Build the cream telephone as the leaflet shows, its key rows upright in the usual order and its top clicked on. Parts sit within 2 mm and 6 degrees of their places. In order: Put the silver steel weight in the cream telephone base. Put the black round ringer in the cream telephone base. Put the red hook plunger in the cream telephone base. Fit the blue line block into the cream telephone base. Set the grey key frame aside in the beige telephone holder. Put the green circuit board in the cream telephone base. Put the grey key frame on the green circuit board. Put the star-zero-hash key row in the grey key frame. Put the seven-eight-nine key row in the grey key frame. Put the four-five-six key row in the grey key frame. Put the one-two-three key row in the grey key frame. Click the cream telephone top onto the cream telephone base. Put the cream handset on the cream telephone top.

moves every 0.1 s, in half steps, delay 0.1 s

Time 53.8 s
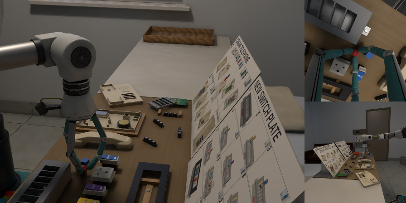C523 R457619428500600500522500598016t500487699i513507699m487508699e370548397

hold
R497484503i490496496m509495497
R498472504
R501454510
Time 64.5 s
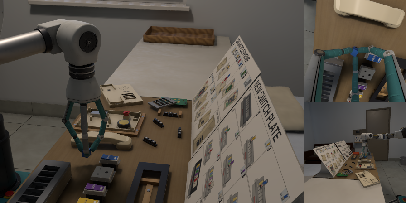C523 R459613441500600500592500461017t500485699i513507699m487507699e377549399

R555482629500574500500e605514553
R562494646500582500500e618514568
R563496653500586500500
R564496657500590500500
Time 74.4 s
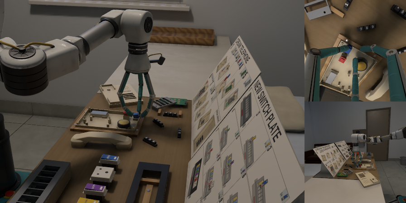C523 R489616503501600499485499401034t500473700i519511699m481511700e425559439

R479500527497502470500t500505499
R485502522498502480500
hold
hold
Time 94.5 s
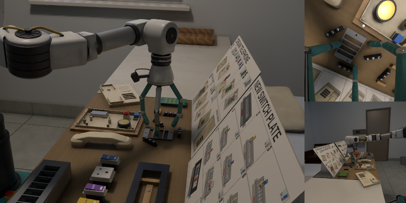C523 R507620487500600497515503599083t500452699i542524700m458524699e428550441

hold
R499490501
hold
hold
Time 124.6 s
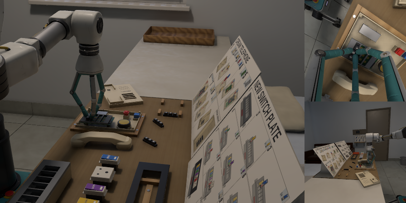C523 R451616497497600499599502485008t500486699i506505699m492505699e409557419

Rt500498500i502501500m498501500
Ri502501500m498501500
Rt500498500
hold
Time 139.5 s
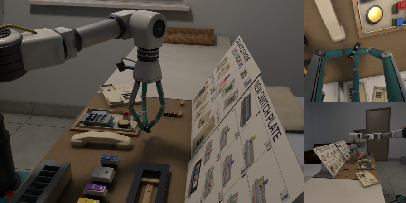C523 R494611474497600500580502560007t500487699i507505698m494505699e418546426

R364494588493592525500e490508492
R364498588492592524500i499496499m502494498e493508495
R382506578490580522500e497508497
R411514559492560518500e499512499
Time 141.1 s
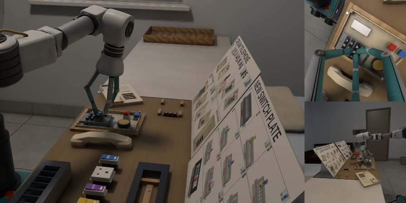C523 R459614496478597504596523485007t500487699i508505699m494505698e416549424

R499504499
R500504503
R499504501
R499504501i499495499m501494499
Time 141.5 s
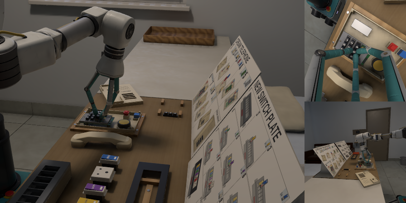C523 R459615496477597505596524486007t500487699i508505699m494505698e415550423

R499504501
R500506503
hold
R498502504
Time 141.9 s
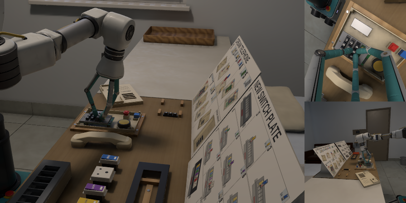C523 R459616496477597505596524486007t500487699i508505699m494504699e415550423

R497500503
hold
hold
Rt500505498i500497499m501497499
Rt500501500i500499500m500499500
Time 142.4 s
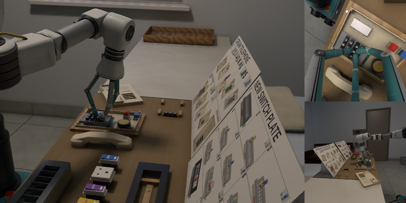C523 R459616496477597505596523486007t500486699i507504699m494504699e415550424

Rt500499500i501500500m499500500
Rt500499500i501501500m498501500
Rt500498500i502501500
Rt500497500i503501500m497501500
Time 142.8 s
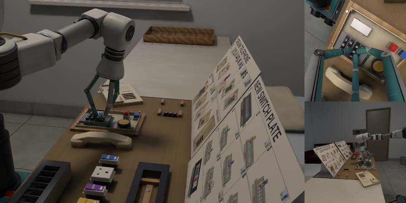C523 R459616496477597505596523486009t500485699i508505698m493505698e415551424

hold
Ri503501501m497501501
R497498503t500497501
R497490503t500496501
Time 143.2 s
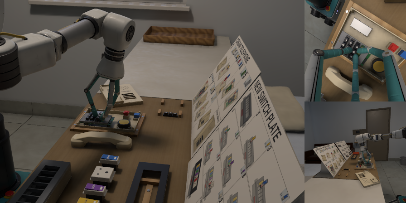C523 R459616496477597505596524486012t500484699i510506698m492506698e415551424

R497480503m498501501
R497468503i501500500
R499462501
R499470501t500502500i502501500m497501500
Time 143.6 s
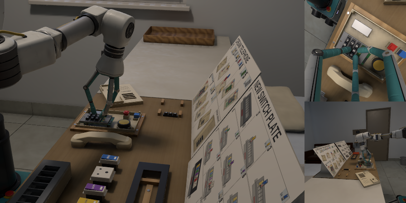C523 R459613496477597505596523487017t500481699i511506699m490506699e415550423

Rt500503500
Rt500503500m497501500
hold
hold
R515498508500490497500t500498500i503502500m497502500
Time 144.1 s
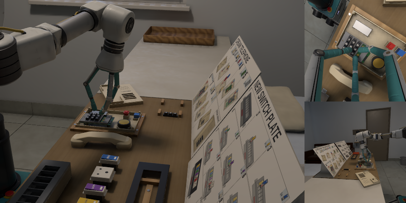C523 R459611496477597505596524486018t500484699i513507699m487508699e415548423

R533500516503474494500
R572502532509446489500t500498500
R605506545513422485500
R635504556515398481500e565500590
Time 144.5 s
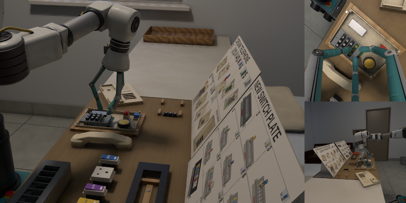C523 R466611498480598504598520505024t500482699i516509699m484509699e418548427

R651502563514386477500e570490604
R661498567511376476500
R661496567508376476500
R653502564504382478500
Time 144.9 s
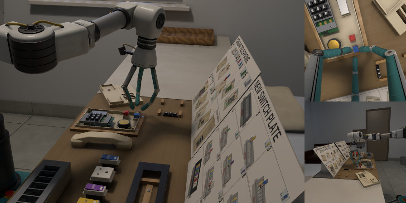C523 R492612508489599502576507565024t500482699i516509699m484510699e430547443

R636506558502394479500
R603516542501418483500
R568524527499444487500
R536528513
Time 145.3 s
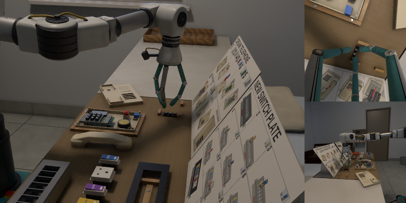C523 R514614517497600500529501596024t500482699i516509699m484510699e438546465

R513524505500488494500
R503516503500496497500
hold
hold
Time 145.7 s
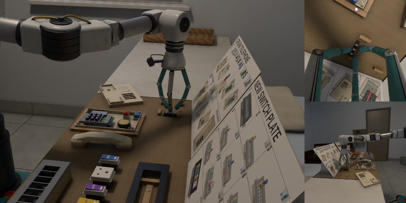C523 R518618518500600500520500598024t500482699i516509699m484510699e439547469

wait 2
R496506501t500505500i496498500m504498500
R496514501
R496520501t500505500i496498500m504498500e500506503
R497520503t500505500i496498500m504498500
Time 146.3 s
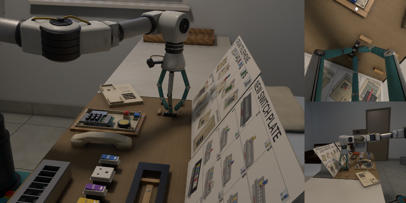C523 R518619518500600500520500598018t500486699i513508699m487508699e439548468

Rt500505500i496498500m504498500
Rt500501500i496498500m504497500
Ri496497500m504497500
R499502501i496496500m504496500
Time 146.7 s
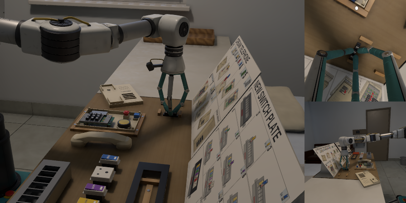C523 R518621518500600500520500598011t500489700i510507700m490507700e439548468

Ri500499500m504496500
Rt500501500m505496500
Rm505496499
Rt500505498i494495497m505496497
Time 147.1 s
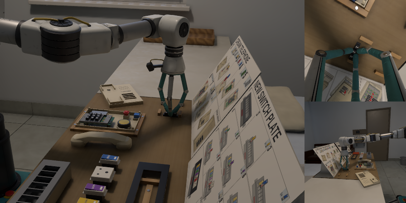C523 R518622518500600500520500598009t500487700i508506700m493506701e439549469

Rt500503499i496498499m501498499
Rt500501500i500501501m498501501
Rt500499500i503502501m497501501
Rt500498500i504501500m497501500
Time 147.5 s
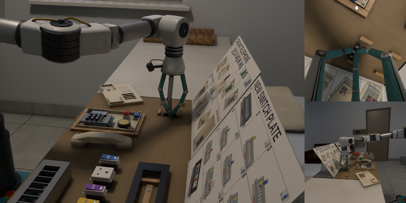C523 R518622518500600500520500598008t500486700i507506700m494506700e439549469

Rt500497500i504501500m497501500
Rt500497500i503501500m497501500
Ri504502500m493503500
Rt500500499m495502499
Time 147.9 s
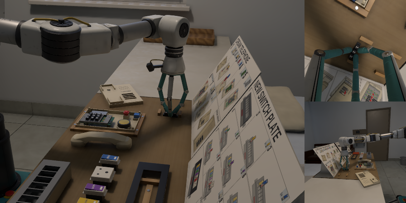C523 R518622518500600500520500598015t500483700i511507700m491507701e439549469

hold
Rt500501500i500499500m499499500
R497498503t500501500i500499500m500499500
R497500503500498500500
hold
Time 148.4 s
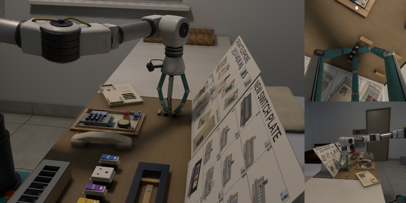C523 R518622518500600500520500598020t500484700i514508700m486508700e439549468

hold
hold
Rt500503500i497498500m503498500
Rt500505500i495497500m505497500
Rt500505500m505497500
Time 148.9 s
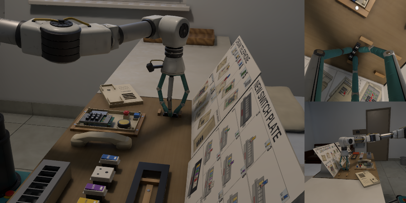C523 R518622518500600500519500598018t500485699i513508700m487508700e439549468

Rt500501500i495497500m505497500
Rt500500499i500500499m506496499
Rm506496499
Rt500502499i498499499m502498499
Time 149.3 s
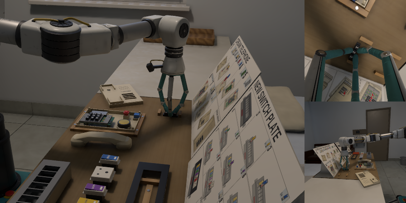C523 R518622518500600500519500598010t500486700i509506700m492505700e439549468

Rt500506498i492495498m505496497
Rt500508498i491494497m506495496
Ri494495498m507495497
Ri497496499m505495498
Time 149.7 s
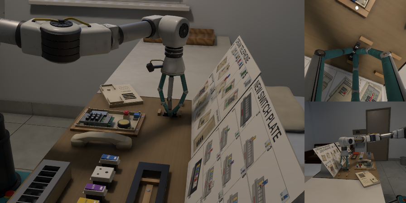C523 R518622518500600500519500598006t500486699i506505699m495504699e439549469

hold
Ri496496498m504494498
hold
hold
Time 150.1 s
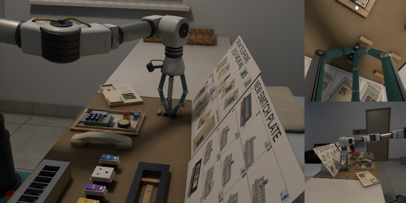C523 R518622518500600500519500598006t500487699i506505699m495505699e439549469

R497486503
R496472501500502500500
R486448496501510501500
R471434489500522503500
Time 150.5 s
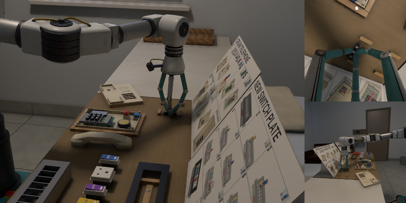C523 R517621518500600500519500598006t500487699i506505699m495504699e439548468

R437438476501550507500
R406454461498576513500i497496499m504493498e473492414
R374476447496602517500e460506390
R356488439493618519500e449510381
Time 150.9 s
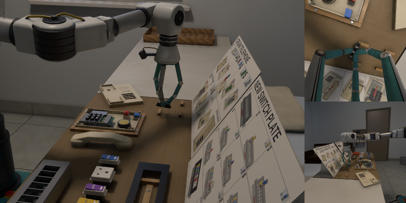C523 R509611515497600501542501591006t500487699i506505699m495504699e437546459

R345496436492626521500e439516380
R343498434488628522500e433514385
R352500438485620522500
R364504445483610520500
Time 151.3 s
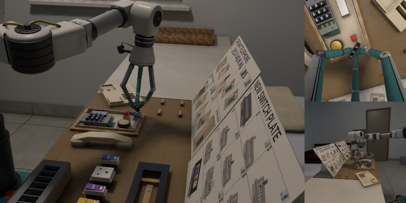C523 R485610504488599502589510544006t500486699i506505699m495504699e427547439

R396512459488584516500i498495498m503494498
R430516474491556511500
R462518488495530507500
R485520498
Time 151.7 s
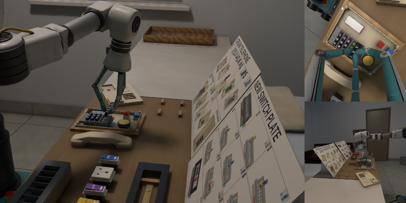C523 R465612496481598503598520492006t500486699i506504699m495504699e418549426

R496514501498504504500
hold
hold
hold
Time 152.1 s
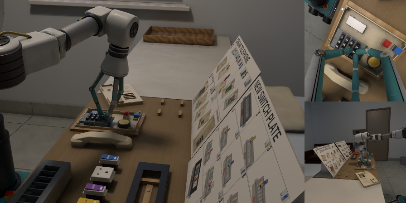C523 R463615495478598503597522486006t500486700i506504699m495504699e417550426

hold
hold
R499500501501498499500
hold
R497504500
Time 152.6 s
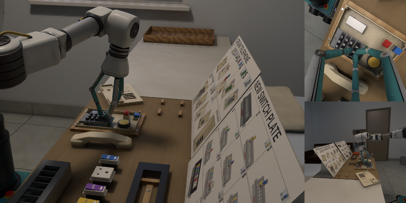C523 R463615495478598503597522486006t500486700i506504699m495504699e417550426

R499504501
R499506501
R499504501
R497506503
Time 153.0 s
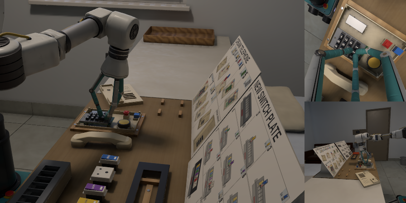C523 R463616495479598504597522487006t500486700i506504699m495504699e416551425

hold
hold
R499498501i499495499
hold
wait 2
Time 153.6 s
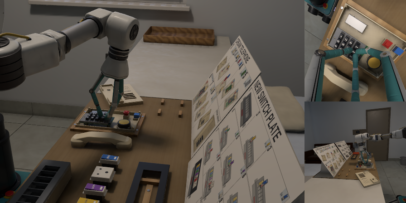C523 R463616495479598504597522487006t500486700i506504699m495504699e416551425

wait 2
R497498503t500505498i499497499m502496499
Rt500501500i500499500m500499500
Rt500499500i501500500m499500500
Rt500499500i501501500m498501500
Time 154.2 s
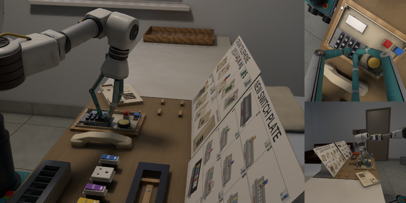C523 R463616495479598504597522487006t500486700i506504699m495504699e416551425

Rt500498500i502501500m498501500
Rt500497500i503501500m497501500
Rt500496500i504501500m496502500
Rt500495500i504501500
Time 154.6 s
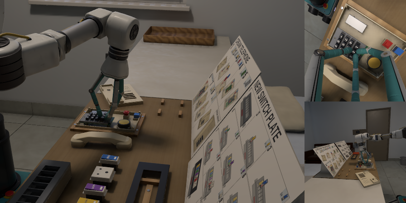C523 R463616495479598504597522487010t500484699i508505699m493505699e416551425

Ri502501500
Rt500496501
R497496503t500496501
R497488503t500495501
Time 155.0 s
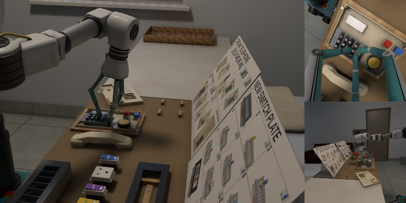C523 R463616495478598504597522487015t500482699i511506699m491506699e416551425

R497478503
R497466503t500496501
R500462503t500500501i501501500m499500500
R500472503t500504500i502501500m497501500
